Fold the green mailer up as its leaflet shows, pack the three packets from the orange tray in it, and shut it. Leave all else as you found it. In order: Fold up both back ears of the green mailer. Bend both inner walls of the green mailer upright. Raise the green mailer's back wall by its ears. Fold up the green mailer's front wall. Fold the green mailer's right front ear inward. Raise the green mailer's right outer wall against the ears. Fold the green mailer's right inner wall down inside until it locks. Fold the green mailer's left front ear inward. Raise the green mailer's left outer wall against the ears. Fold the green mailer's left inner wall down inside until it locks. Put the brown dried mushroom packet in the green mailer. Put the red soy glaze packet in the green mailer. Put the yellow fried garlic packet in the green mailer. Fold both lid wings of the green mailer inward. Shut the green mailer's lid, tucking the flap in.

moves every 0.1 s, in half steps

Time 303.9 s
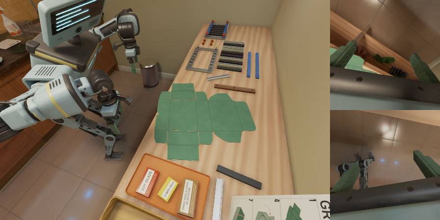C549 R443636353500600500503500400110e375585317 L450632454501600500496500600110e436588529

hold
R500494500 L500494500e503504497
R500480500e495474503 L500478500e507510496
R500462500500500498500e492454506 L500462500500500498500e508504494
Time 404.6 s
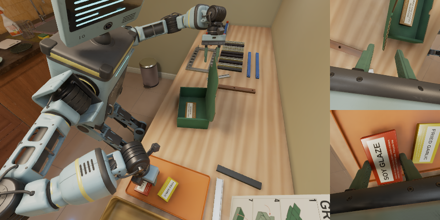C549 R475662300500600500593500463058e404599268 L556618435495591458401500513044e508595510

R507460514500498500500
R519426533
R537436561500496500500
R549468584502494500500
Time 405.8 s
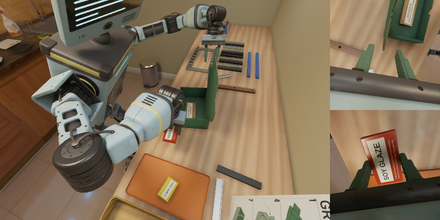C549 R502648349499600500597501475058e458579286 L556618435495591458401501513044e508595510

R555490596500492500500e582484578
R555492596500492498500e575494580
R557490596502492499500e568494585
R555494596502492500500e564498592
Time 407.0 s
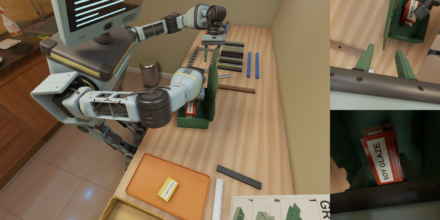C549 R527663393500600500599500487058e489588328 L556618435495591458401500513044e508595510

R498518500
hold
hold
hold
hold
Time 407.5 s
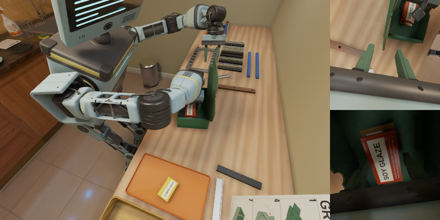C549 R527665393499600500599501487071e490589328 L556618435495591458401501513044e508595510

R500454500e494466499
R499410496500500500494
R492404473500504500500
R480434446500508500500
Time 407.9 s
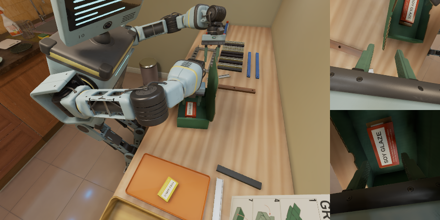C549 R526649389500600500599500485065e487581325 L556618436495591458401501513044e508595510

R473466419500510500500e461476423
R469494402502512500500e454486412
R466508395500514502500
R466508395500514500500
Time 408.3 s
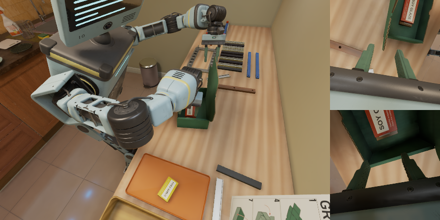C549 R519647368500600500597500476065e477577307 L556618435495591458401501513044e508595510

R466510397500514500500
R466508397500514500500e432502424
R466510397500514502500
R466508397500514502500
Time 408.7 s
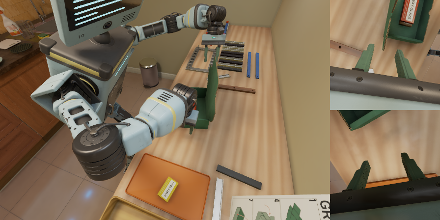C549 R513649349500600501594500467065e463579290 L556618435495591458401501513044e508594510

R466510395498514501500
R466510395498514500500e421516445
R466510395500514500500e417518451
R466508397500516500500e418522457
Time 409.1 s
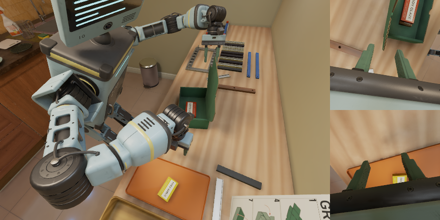C549 R504651323500600501590501456065e445583277 L556619436495591458401500513044e508595510

R466508397500516502500e420522464
R468508397498514500500e423522471
R466516397498514500500e424528475
R469524402500516500500e431530481
